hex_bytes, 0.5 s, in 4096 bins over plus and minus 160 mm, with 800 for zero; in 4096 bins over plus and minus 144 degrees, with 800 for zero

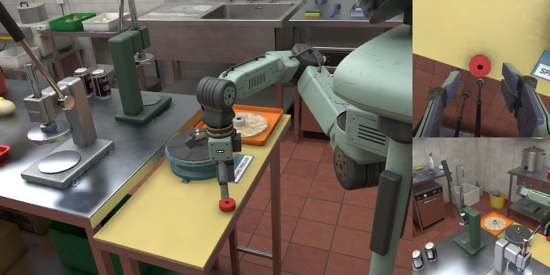R -10 592 838, 0 100 1, 9 -1 100, 60. Camera 670, -5 48 88, 100 10 0

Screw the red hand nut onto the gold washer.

7F27E08E97FE8057DC80F
